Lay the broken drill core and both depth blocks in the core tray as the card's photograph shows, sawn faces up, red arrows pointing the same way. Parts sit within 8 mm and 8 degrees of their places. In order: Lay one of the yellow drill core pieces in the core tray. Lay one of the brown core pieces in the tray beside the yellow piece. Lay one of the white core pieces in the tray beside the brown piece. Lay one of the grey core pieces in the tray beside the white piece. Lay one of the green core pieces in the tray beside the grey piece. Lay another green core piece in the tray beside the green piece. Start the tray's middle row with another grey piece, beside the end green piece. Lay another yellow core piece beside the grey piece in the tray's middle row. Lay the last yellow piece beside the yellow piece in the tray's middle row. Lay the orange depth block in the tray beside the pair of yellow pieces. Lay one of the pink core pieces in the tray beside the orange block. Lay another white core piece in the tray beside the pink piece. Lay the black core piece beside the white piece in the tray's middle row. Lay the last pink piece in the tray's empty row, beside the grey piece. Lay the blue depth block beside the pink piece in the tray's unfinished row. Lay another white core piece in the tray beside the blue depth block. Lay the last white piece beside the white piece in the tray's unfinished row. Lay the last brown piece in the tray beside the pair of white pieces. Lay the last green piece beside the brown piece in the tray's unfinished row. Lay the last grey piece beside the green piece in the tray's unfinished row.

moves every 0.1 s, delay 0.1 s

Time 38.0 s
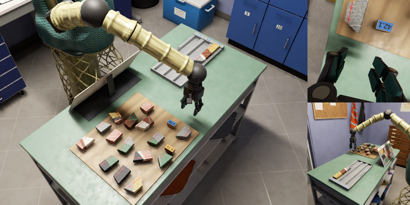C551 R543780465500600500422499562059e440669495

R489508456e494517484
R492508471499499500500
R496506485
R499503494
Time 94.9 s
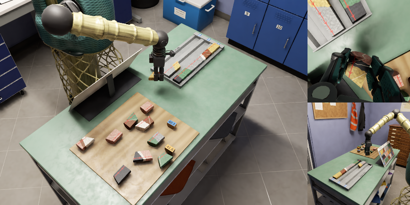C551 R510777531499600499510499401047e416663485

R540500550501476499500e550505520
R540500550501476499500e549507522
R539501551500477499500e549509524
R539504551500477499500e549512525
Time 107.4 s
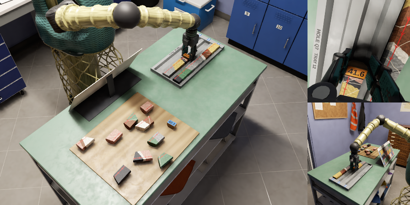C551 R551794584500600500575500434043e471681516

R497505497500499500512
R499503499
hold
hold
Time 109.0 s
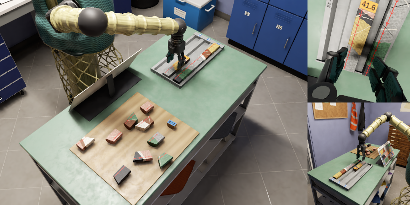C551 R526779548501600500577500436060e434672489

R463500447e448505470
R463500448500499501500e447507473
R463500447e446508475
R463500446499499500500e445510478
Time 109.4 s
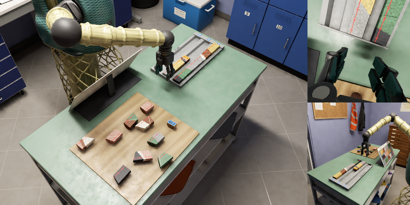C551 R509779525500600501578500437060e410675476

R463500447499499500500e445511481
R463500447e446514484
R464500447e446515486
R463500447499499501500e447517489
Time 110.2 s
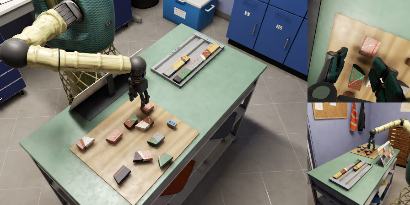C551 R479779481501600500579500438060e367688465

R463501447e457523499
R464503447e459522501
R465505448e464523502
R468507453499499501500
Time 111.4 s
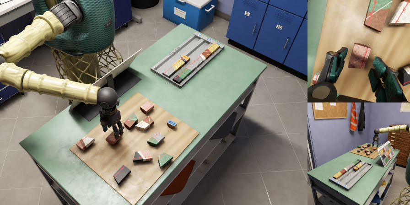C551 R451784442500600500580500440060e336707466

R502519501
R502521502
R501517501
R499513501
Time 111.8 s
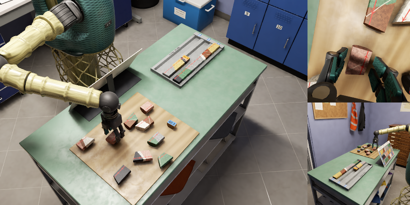C551 R452792442500600500580500440060e337707465

R499507501500500499479
R500503501
Re500505499
hold
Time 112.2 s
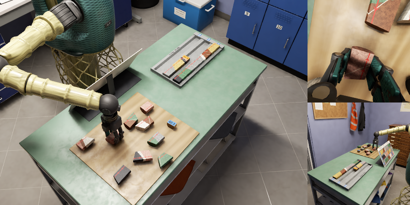C551 R452795442500600500580500440047e337709465

R500498500
R500491500
R501481501
R501472501
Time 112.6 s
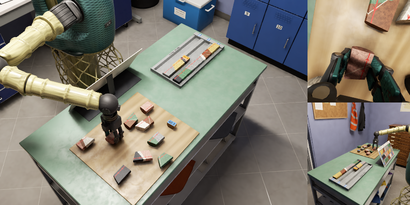C551 R452792442501600500580499440047e336708465

R501467503
R506469509500504501500
R512476517500510501500
R522485530500518501500
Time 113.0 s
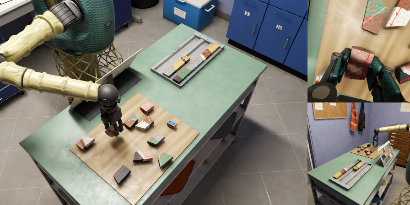C551 R453780444500600500577500436047e336706466

R529491541500525500500e525480498
R534495549500529500500e532478498
R536497552500531499500e538474500
R537498552500532499500e542473501
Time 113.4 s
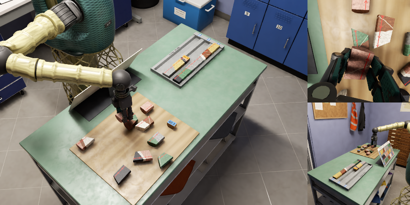C551 R468777465500600499541499409047e352693465

R537499552501532500500e545474502
R537500553501532500500e549473505
R537499553500532499500e550474508
R537498553500532499500e551474511
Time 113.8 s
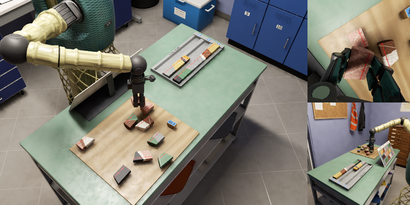C551 R482777485499600499499499400047e368684467

R537499552501531499500e553475514
R537500552501532499500e554476517
R537499552501532499500e555476521
R537498552500531499500e555477524
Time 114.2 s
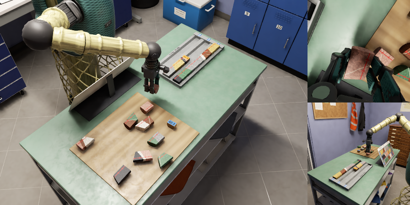C551 R500777510499600500447499415047e398669476

R537499552500532500500e555479528
R537500553501532500500e554480532
R537499553501532499500e553481535
R537498552500532499500e551482538
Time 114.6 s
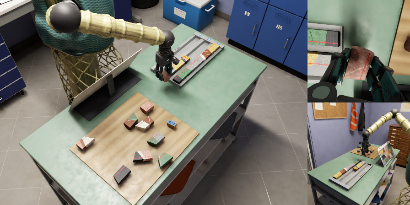C551 R517777533499600500413499450047e423660490

R537498552500531499500e550484542
R537499552500531499500e547486544
R537499552500532499500e546488547
R537500551500532499500e543490550
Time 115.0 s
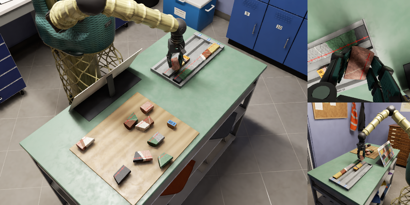C551 R530777553499600500401499490047e439655505

R538500552500532499500e542492553
R537503552501532499500e540496553
R536506551501531499500e538499554
R533509546500528499500e533503550
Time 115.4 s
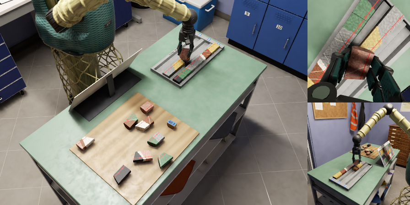C551 R548779578499600500410499543047e462652534

R528511539500524499500
R519511526500516499500e519502538
R511510514500509499500e512498531
R505515506500504499500
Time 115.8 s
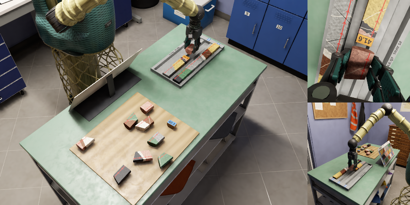C551 R557784591499600500424499565047e472654551

R502521501
R500520500
R500512500
R499505500
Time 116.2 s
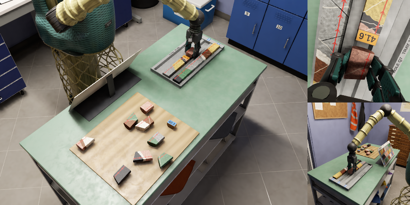C551 R558793591499600500425500566047e475657554

hold
hold
hold
R498502498500501499500
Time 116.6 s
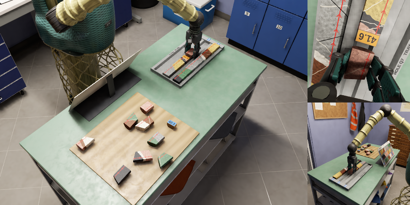C551 R558793591500600500425500566047e475657554

R495505495
R495506495
R497505496501500500512
hold
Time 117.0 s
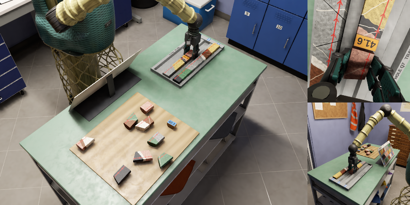C551 R556795589501600500425500567047e475657553

R499501499
hold
R500498501
R500488501e495495498
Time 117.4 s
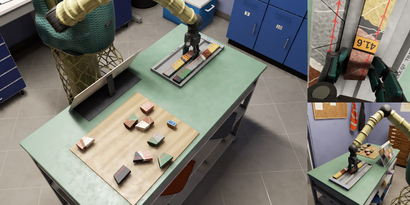C551 R556796589500600501425500567059e475657552

R499477499e490490495
R496471490500501500500e485485491
R492472480500502500500e481479496
R487476466500504500500e477476495
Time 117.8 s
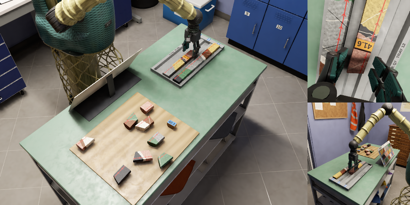C551 R554784585501600501426500568059e468650550

R481481454500506501500e474476491
R478489444500507501500e475480487
R477496441500507500500e476488479
R477499441499507500500e476493472
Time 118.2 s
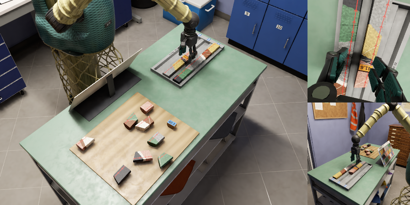C551 R545779562501600501433500575059e457642543

R476500441499507501500e477495470
R476500440499507501500e476496471
R476500440500507500500e476498471
R476500440500508500500e475499472
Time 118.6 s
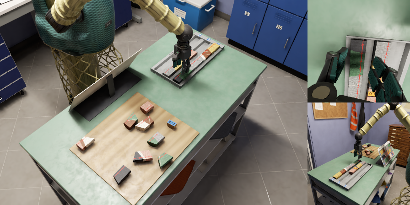C551 R534779535501600501442500581059e446640529

R476499441499508501500e476500473
R476500441499507501500e476502473
R477500441499507500500e476503474
R476500440499507500500e476504475
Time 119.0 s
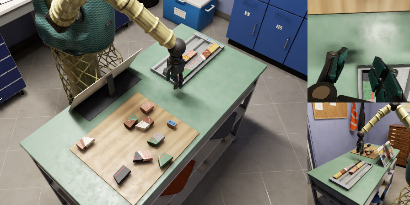C551 R524779509501600501452500588059e435641517

R476499440499507500500e476505476
R477499441499507500500e477507476
R476499441500507501500e478508477
R477499441500507501500e479509478
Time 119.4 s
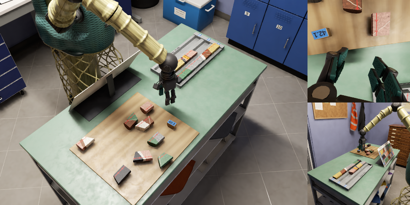C551 R513779482501600501461499592059e424644505

R477500441499508500500e480510478
R476500441499508500500e480511479
R476499441499507500500e482513480
R477500441499507500500e483515480
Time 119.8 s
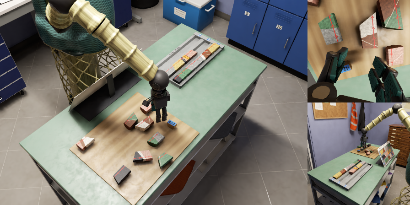C551 R502779456501600501472499596059e414650495

R477501441499507500500e485516480
R477503441499507501500e487518481
R477505442499507501500e489520481
R480507449499506500500e492520483
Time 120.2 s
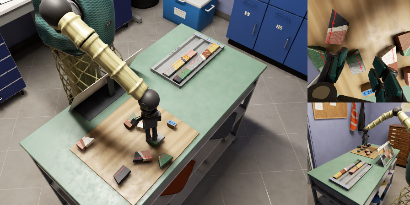C551 R492781429500600501483499599059e408658486

R483508456499505500500e495519486
R488507471499504500500
R494506484
R498502494499501500500
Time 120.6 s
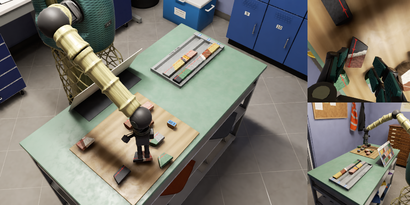C551 R486784415501600501489499599059e406665481

hold
hold
hold
hold
hold
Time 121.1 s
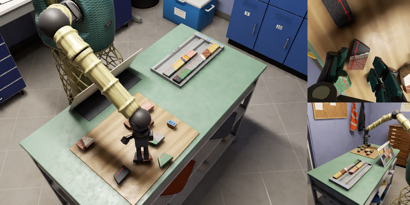C551 R486784415501600500489500599059e406665481

R501499502
hold
hold
hold
R500509501500499500500
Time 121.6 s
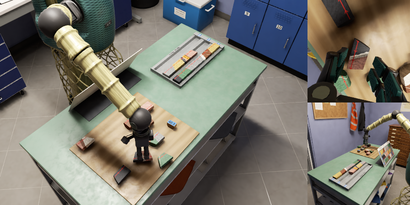C551 R486784415501600500489500599059e407665481

R499519500500498501500
R500522500
R501518500e502509495
R500512501
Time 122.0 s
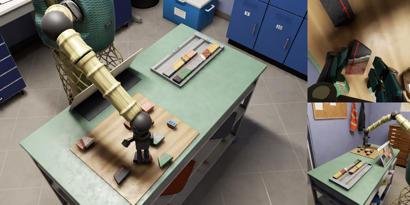C551 R486792415499600500487500599059e409669479

R499507501499500499480
hold
R500500501500500500500
hold
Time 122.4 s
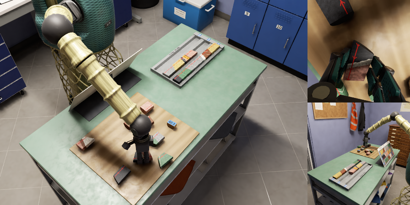C551 R486795415500600500487500599047e409670478

R500498501
R500491501
R500481500
R501471501
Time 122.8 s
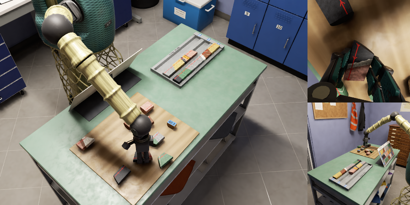C551 R486793415500600500487500599047e408668479

R501465503500499500500e491485507
R504469510500494500500e491486507
R509476520500489500500e494486508
R516484535500480501500e498486509
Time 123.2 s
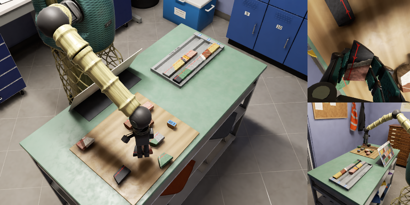C551 R486781416501600500483500599047e405663482

R522490549500472501500e500486509
R525494557500468500500e502488508
R526497560501466500500e503491507
R526499561501465500500e506495506
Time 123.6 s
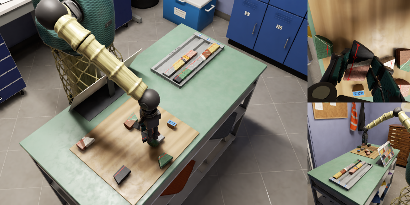C551 R497777439500600499442501581047e406656487

R527499561501465500500e508496506
R527499562501465500500e511498506
R527499561501465500500e513499505
R527499561501465500500e515500505
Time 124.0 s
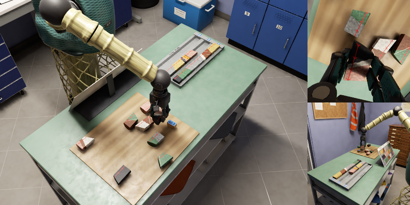C551 R508777466500600499408500539047e411654490

R526500561501465499500e517501506
R526499561501465499500e520503507
R527498561501465500500e523504507
R527499562501465500500e526506508
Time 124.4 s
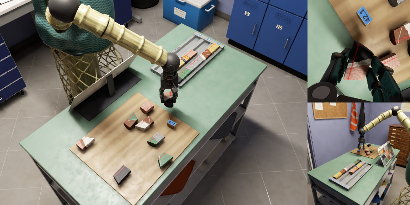C551 R520777493500600500401500486047e421655493

R527500561500464500500e527507509
R526499561500465500500e529508510
R527499561501465500500e530508511
R527499561501465499500e532510513
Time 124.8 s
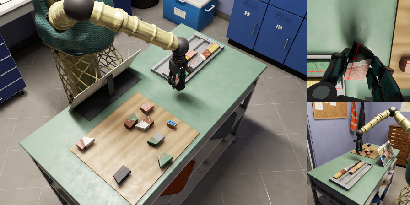C551 R532777520499600499423499436047e434658498

R527499561501465499500e533511515
R526499561501465500500e534512516
R526499561501465500500e535514518
R527500561501465499500e536515521
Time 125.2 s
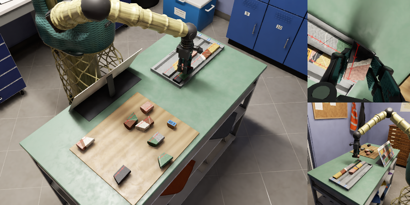C551 R544776547499600500467500405047e449663506

R526500560501465499500e536516523
R526500561500465500500e537517525
R527501561500465499500e537519527
R527504561501465499500e537522529
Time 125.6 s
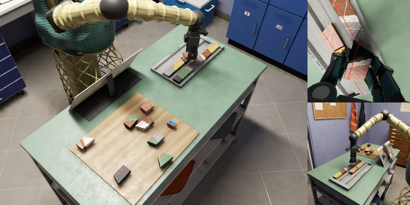C551 R554777570499600500514500401047e461669514

R525507559501466499500e536523531
R523510553500469499500e532523530
R520512545500474499500e527522527
R513511531500482499500e519518519
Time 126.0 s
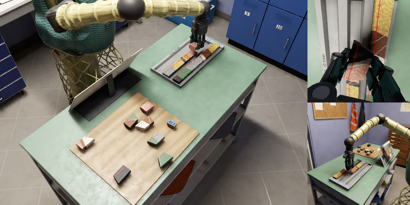C551 R565780596499600500561500421047e477678528

R507511517501490499500e512512511
R503516507501496500500e507510505
R501521501e506512502
R500519499e504511499
